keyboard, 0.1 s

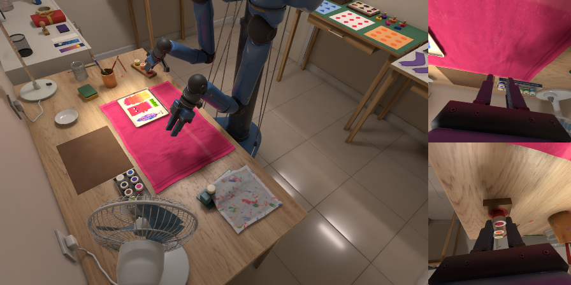R -323 855 1257, -49 81 32, -54 0 -84, 29. L -133 786 720, -46 82 -34, 59 0 -81, 30. Base. Camera 1656, 4 76 64, 100 -5 0

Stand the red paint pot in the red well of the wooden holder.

R> z17
